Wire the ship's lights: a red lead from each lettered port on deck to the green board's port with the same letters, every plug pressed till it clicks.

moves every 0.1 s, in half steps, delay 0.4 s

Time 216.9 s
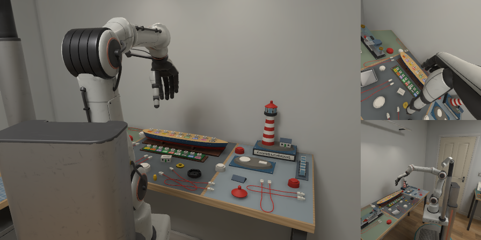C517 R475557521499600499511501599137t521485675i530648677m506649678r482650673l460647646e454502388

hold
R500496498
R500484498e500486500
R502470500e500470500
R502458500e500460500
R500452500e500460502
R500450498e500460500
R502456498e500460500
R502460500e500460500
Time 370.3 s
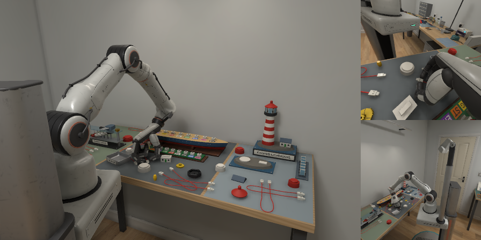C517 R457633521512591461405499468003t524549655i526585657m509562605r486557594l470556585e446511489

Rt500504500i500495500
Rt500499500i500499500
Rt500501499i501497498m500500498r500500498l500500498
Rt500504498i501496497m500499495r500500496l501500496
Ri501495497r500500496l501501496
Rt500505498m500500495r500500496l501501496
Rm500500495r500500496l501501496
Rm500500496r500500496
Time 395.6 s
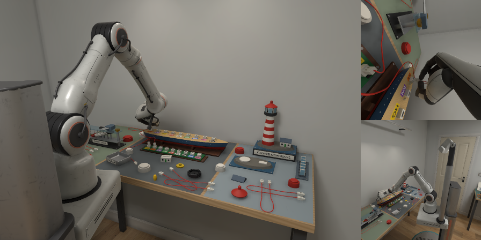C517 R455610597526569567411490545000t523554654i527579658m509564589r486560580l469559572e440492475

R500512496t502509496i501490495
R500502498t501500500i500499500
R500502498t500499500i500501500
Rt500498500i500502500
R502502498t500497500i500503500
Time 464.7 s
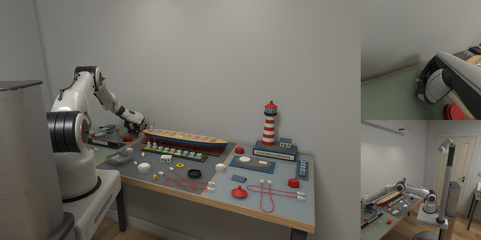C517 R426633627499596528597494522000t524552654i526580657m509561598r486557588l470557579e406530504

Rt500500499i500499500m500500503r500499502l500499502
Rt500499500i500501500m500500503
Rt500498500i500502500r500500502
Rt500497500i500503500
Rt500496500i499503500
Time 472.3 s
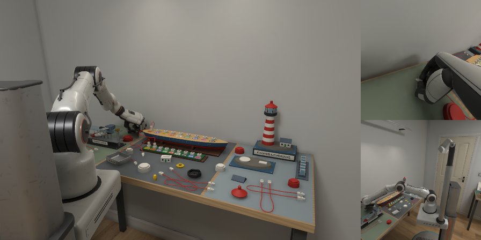C517 R426634627499596528597494522000t524552655i526580658m509561605r486557593l470555585e406530504

Rm500500496r500501496
Rt500501499i500499499m500500496r500501496l500501497
Rm500501497r500501497
Rm500501499r500502498
R502490498t500503500i500498500r500502500
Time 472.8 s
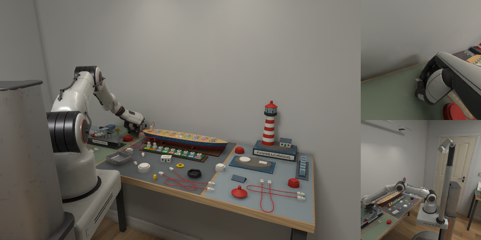C517 R426634627499596528597495522000t525552654i526580656m509562598r486557587l470557579e406530504

R502478498
R502464498
R500458498i501497498m500500501
R500470498
hold
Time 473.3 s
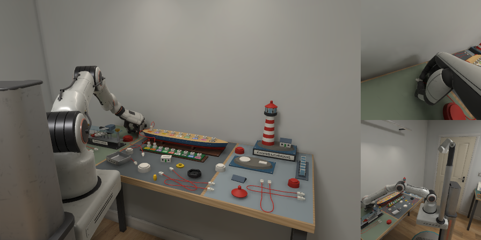C517 R426633627499596528597495522000t524552654i526580656m509562594r486559583l469558576e406529504

R502498498i500497499
hold
hold
R502498498l500500501
hold
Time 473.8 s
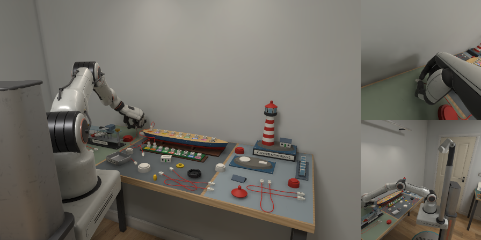C517 R426626627499596528597495522000t524552655i526580656m509562595r486560584l469558576e406525502

R504498498
hold
hold
hold
R500518498
R500536498
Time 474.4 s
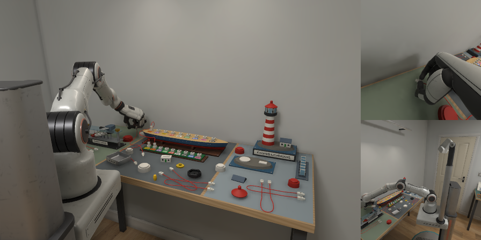C517 R426626627499596528597495522000t524552655i526580657m509562595r486560584l469558577e406525502

R502538498t501503498l501500500
R502522500
R500508498
hold
hold
R502502498t500504499i500496499m500500499r499500499l500500499
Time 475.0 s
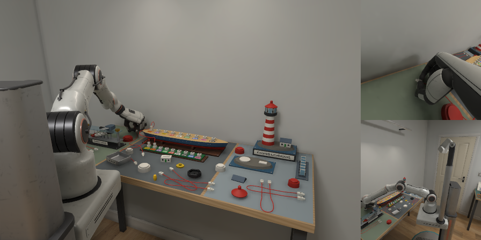C517 R426633627499596528597495522000t524552655i526580657m509562595r486560584l469558577e406529504

Rt500505498i501496498m500501497r499501497l500501497
Rt500504499l500501498
R502502496498500504500t500501499i500499499m500500501r501500500l501500500
R504502498499500508500t500499500i499501500r501499502l500499502
R504502498498500506500t500498500
Rt500498500i499503500l500500501
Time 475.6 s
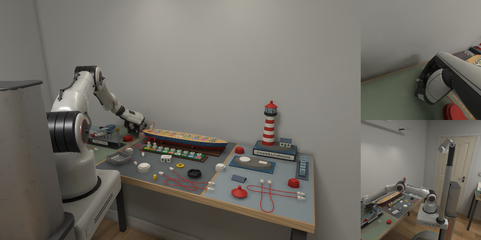C517 R426633627499596528597495522000t525552654i526580657m509563593r485560582l469559575e406530504

R500498498500500502500t500497500
Rt500497500i499503500
Rt501499500i500502500
R502498498t500499500i500502500m500500503r500499503l501498503
Rr499499503l501498504
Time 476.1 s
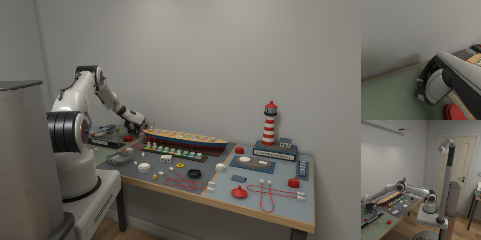C517 R426634627495596527598499522002t525550654i526582656m509563594r486559584l469558576e407529504

Rm500500503r499499503l501498504
Rm499500503r500500503
R502496498m499500503r500500503l500500503
R502486496m500500503r500500503
R502476494t500501500m500500503r500500503l501500502
R501466490m500500503r500500503l501500502
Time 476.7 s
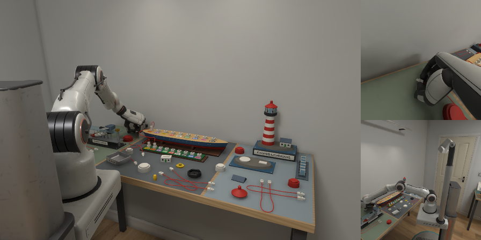C517 R426634627495596528598499522006t525547654i525585656m509563597r486558587l470556580e407529504

R503464486m500500503r500499502
R503476490m500500503r500499502
hold
R502500498m500500502
hold
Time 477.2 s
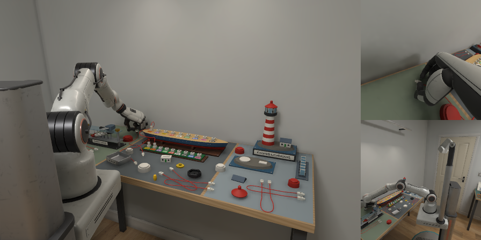C517 R427630626495596528598499522005t525548654i525586657m509562602r486558592l470555584e407525502

R502498498500498500500
R500502500496492498500
R500508502492484499500
R500512504490476499500
R500516506490472497500
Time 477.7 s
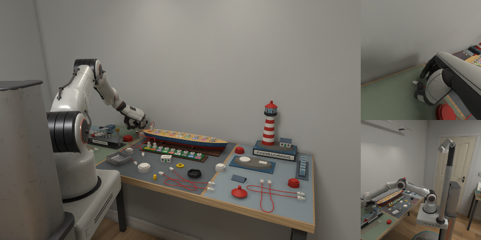C517 R427627625495596528598499522005t525548654i525586657m509562605r486557594l470556585e407523501

R500522504492482499500
R500526502498494500500
R500518500
R500510500
hold
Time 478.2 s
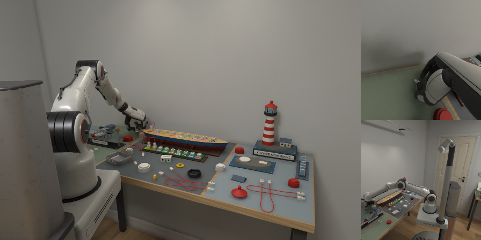C517 R426630626492598519592500539005t525548654i525586657m509562605r486557594l470556585e409524502

R500502498500500500500
Rt500499501
hold
Ri499500501
R502498498
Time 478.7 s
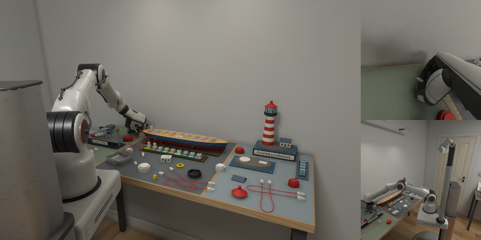C517 R426634627492598517591500541004t525549654i526585656m509562605r486557594l470556585e409528503

R502494496t499499502
hold
R502496496
R502500496t500500499
R502504496i500500499
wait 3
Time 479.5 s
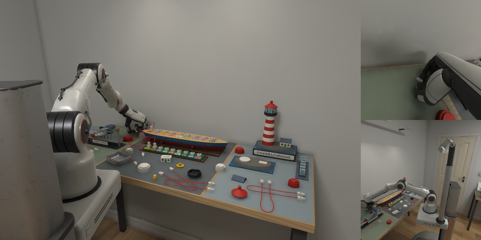C517 R426634626492598517591500541005t524548656i525586657m509562605r486557594l470556585e409527503

hold
R502498498t500499501
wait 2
Rt500504500i501495500
hold
Rt500504500
Rt500499500i499500500
Rt500500499i500498499m500500499r500500499l500500499
Rt500503498i500496498m500499495r500500496l500500496
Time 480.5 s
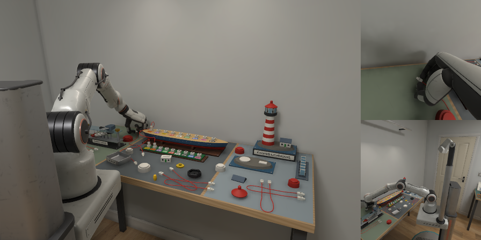C517 R426634626492598517591500541004t525548654i525585656m509562606r486557594l470556585e409527503

Rt501505498i501495497l501501496
Ri501496498m500500495r500500496l501501496
Rt501505499i501496499m500500495r500500496l501501496
Rr500500496
Ri501495498m500500496r500501496l500501497
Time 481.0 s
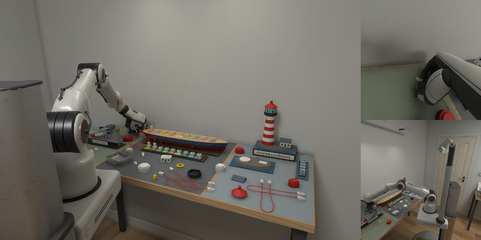C517 R426634626492598517591500541000t524551654i526581656m509562604r486557592l470556583e409527503

Rt501505498m500500496r500501496l500501497
Rm500500496r499501496l500501497
R500494498m500500496r499501496l500501497
R500486498
R502472498m500502498r500502498l500501498
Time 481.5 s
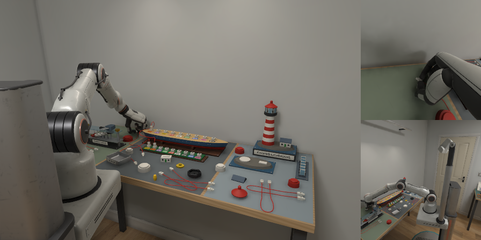C517 R426634626492598517591500541000t525552654i526580656m509561596r486557586l470557577e409527503

R502458498
R502462498
R502480498m500501499r499502499
hold
hold
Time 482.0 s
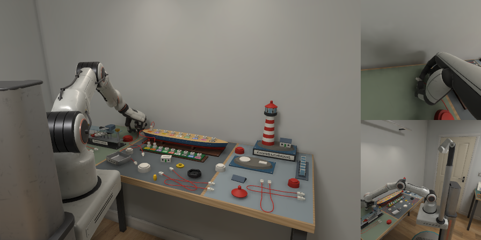C517 R426632626492598518591500541000t525552654i526580656m509562590r486559580l469559573e409525502

hold
R499472492
R499446486504496500500
R498422480510482495500
R500416476513468491500
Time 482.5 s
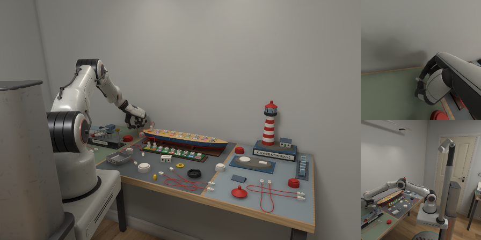C517 R426627626492598517591500541000t525552654i526580656m509564589r485561579l469559572e410523502

R502416472517454491500
R505428465517444491500
R509444459515442493500
R513456455512442497500
R513472455508448499500
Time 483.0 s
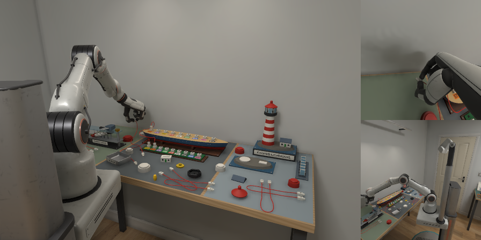C517 R426612623493597523585494553000t525552654i526580656m509564589r485561579l469559572e411507493

R513480461504456502500
R511488463502462504500
R511488463500460504500
R515486459498452502500
R519484454496448502500
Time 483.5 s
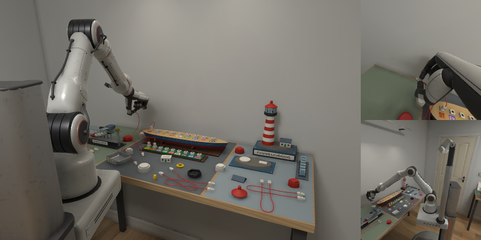C517 R428597613485594530546480586000t525552654i526580656m509564589r485561579l469559572e419488476

R522482448492444503500
R526480444488442501500
R546484444482444497500
R572494448478452496500
R599510460482472497500
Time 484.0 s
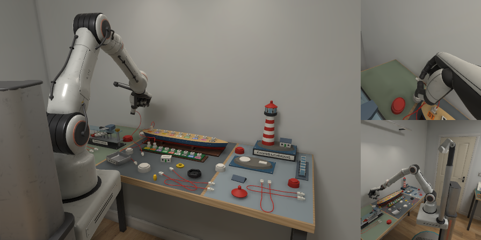C517 R430593602473594521506480598000t525552654i526580656m509564589r485561579l469559572e428485471

R613526479488496501500
R600548494492508503500
R571566505492510505500
R541572511494506502500
R521568512496502500500
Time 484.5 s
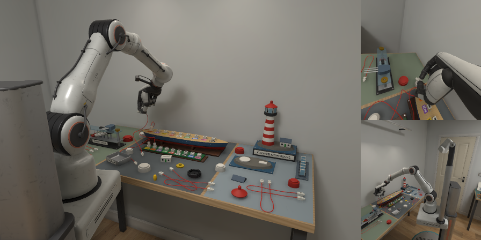C517 R444590587472596495463494593000t525552654i526580656m509564589r485561579l469559572e440491474

R507556512498502500500
R503542508498502500500
R502522504
R500508502
hold
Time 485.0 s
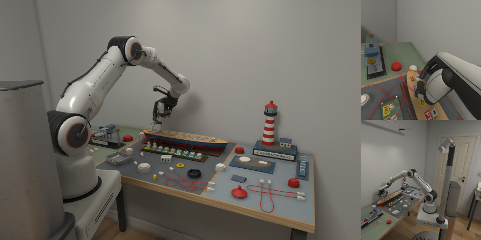C517 R462607587468594490468499595000t525552654i526580656m509564589r485561579l469559572e451505482

R498498498
hold
hold
hold
R496498498
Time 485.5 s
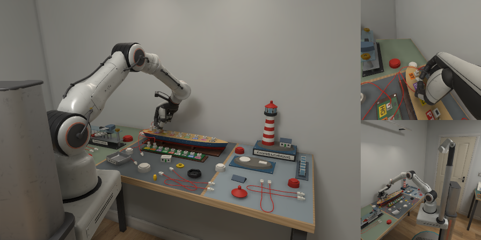C517 R462614588468594489469500595000t525552654i526580656m509564589r485561579l469559572e452509484

hold
hold
hold
hold
hold
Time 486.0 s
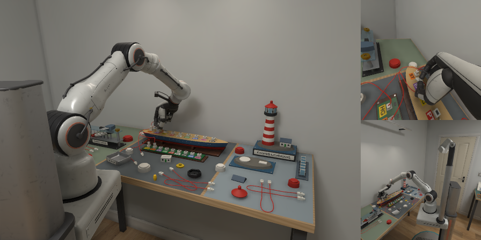C517 R462614588468594490469500595000t525552654i526580656m509564589r485561579l469559572e452508484

hold
hold
hold
hold
hold
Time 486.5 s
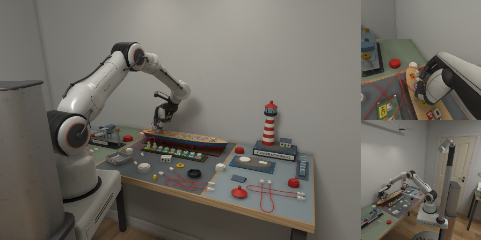C517 R462614588468594490469500595000t525552654i526580656m509564589r485561579l469559572e452508484

R498506500500498500500
R498512500
R498514498
R500510498
R500508498
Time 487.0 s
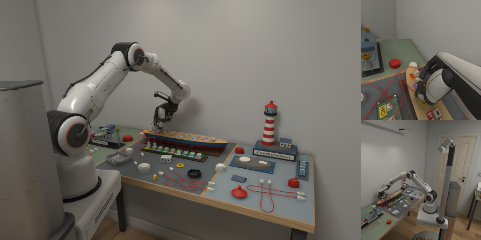C517 R462613588468594490469500595000t525552654i526580656m509564589r485561579l469559572e452508484

R500506498
R500510498
R500512498498500504500
R500512498495500514500
R502510498492500525500
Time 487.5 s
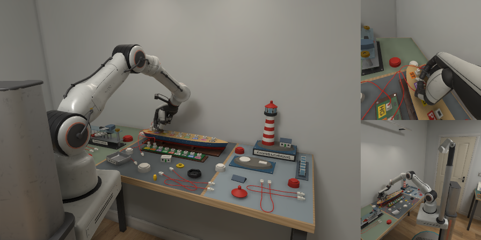C517 R462617589468594489468500595000t525552654i527580656m509564589r485561579l469559572e452510485

R502510498490500529500
R502510498488500531500
R500510498488500531500
R500510496488500529500
R500508496493500519500
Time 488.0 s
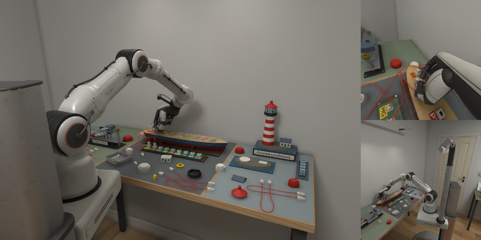C517 R461617589459590487468500595000t526552653i527580655m509564589r485561579l469559572e455516487

hold
R498504496498500502500
hold
hold
R500502496t500508497i501492497m500500501r500500501l501500501
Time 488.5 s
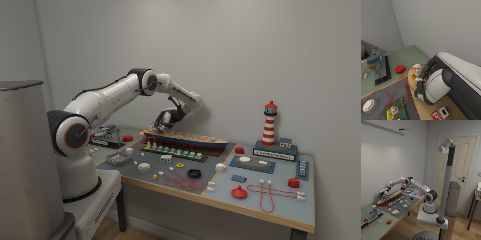C517 R461617589438576480468500595000t526552653i527580655m509564589r485561579l469559572e462533491

R500500496t500516493i502485493m500499503r500499502l501499502
Rt502524488i504478487m500499502
Rt503525487i505477486r500500499
Rm500501499l500501499
Rm500501498r500501498
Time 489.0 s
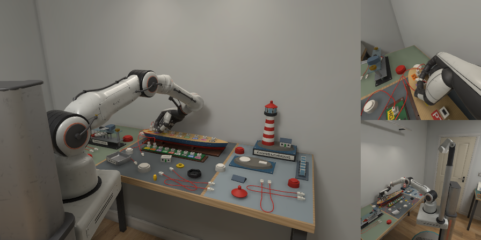C517 R461617589438575479468500595000t526552653i527580656m509564589r485561580l469559572e462534491

R498498498
R498494498
R498484498
R500472498t503520490i504480488m500500499r500501499l500500499
R500468498501500492500t502516492i503484491m500501497r500501497l500501498
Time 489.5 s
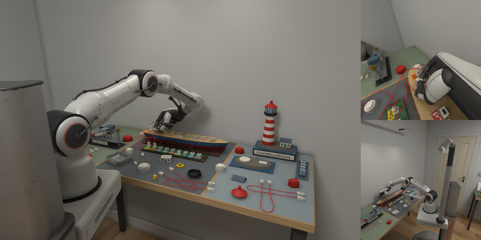C517 R461617588438575479468500595000t525553653i526579656m509564590r486561580l469559573e462533491

R498470498499498484500t501512495i502487494
R496470500498498470500i502488494m500500499r499501499
R496476500497496456500t502514493i503485492m500499501l501499501
R494474500498494444500t503517492i504483490m500499502r500500501
R492476501501494436500t503519490i504481488
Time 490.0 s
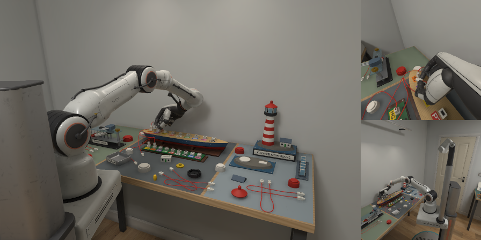C517 R461612588441578479468501595000t525553654i526580656m509565587r486562578l468560571e461529490

R492478501507492431500t503522488i502478486l501500501
R492482501509488431500t504524486i500477484
R490484501515482433500t505524487i503477485
R492486499519478436500
R494488494523474440500
